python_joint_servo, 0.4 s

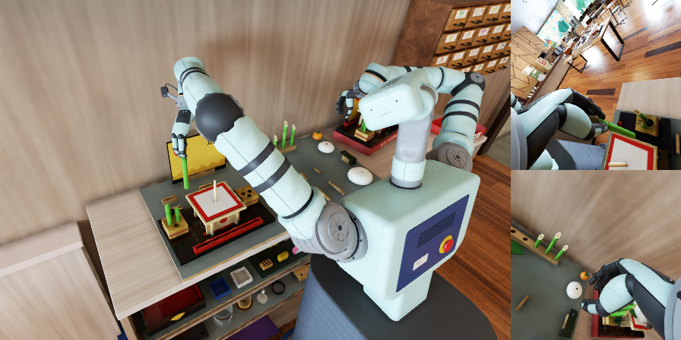R joints 130 88 -93 124 -127 97 -131, 499 -250 1056, 0 0 -100, 96 -27 0, 26, tips 13 20 104, 20 58 105, 5 59 105. L joints 151 62 -143 76 -118 154 -88, 491 371 1096, -1 0 -100, 80 -60 -1, 6, tips 13 -31 104, 20 -47 105, 5 -50 105. Torso joints 162. Base. Camera -178 592 1584, 65 -44 -62, -53 -85 5
right.servo_j([2.267, 1.537, -1.623, 2.156, -2.213, 1.689, -2.285])
right.gripper.move(0.026)
right.move_thumb(0.013, 0.020, 0.104)
right.move_index(0.020, 0.058, 0.105)
right.move_middle(0.005, 0.059, 0.105)
left.servo_j([2.633, 1.074, -2.502, 1.318, -2.058, 2.690, -1.542])
left.gripper.move(0.006)
left.move_thumb(0.013, -0.031, 0.104)
left.move_index(0.020, -0.047, 0.105)
left.move_middle(0.005, -0.050, 0.105)
torso.move(0.162)
base.move(0.000, 0.000, 0.000)

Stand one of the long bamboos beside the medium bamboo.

right.servo_j([2.267, 1.536, -1.623, 2.155, -2.214, 1.689, -2.285])
right.move_index(0.020, 0.058, 0.106)
left.servo_j([2.587, 1.212, -2.545, 1.317, -2.075, 2.735, -1.395])
left.gripper.move(0.000)
left.move_thumb(0.014, -0.041, 0.100)
left.move_index(0.019, -0.043, 0.103)
left.move_middle(0.005, -0.044, 0.103)
